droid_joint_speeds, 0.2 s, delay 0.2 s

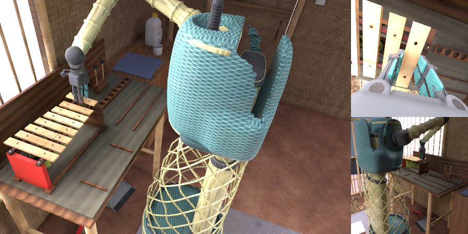R joints 114 15 50 109 105 54 84, 643 44 237, 0 -1 -100, -6 -100 1, 35. Torso joints 829. Base. Camera -58 1007 1084, 16 -75 -64, -95 -28 10

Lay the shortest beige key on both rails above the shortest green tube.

[-0.04, -0.01, -0.03, -0.01, -0.05, -0.04, 0.03, 0.75, 0.000, 0.000, 0.000, 0.00]
